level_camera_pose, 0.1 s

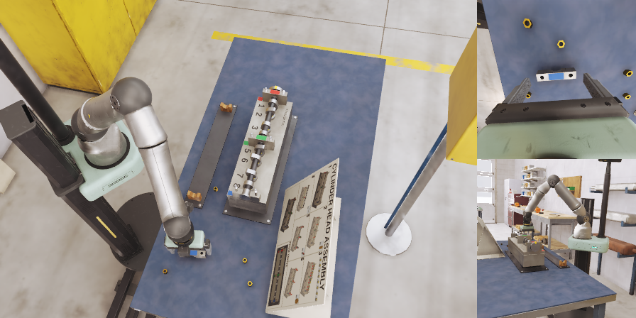R -248 1303 434, 0 100 -1, 100 0 -6, 108. Base. Camera 1347, -6 86 51, 100 7 0
R438826358500600499600500494108 B500500500

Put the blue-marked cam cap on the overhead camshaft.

R438830359
